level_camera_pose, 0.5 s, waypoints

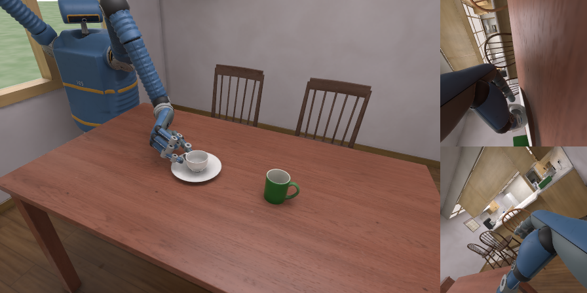R -1051 345 1008, 87 24 -43, -41 -11 -90, 154, tips 26 -17 196, 37 167 199, 7 168 200, -22 168 194. L -127 557 809, 77 39 -51, 50 15 86, 25, tips 27 -39 198, 28 -111 200, 11 -69 119, -18 -64 106. Camera 1360, 2 54 84, 100 -3 0
R237586502587524457459489410154t500500500i500500500m500500500r500500500 L468639452577539449550515586025t500500500i500500500m500500500r500500500

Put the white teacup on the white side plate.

L456625460i500501500
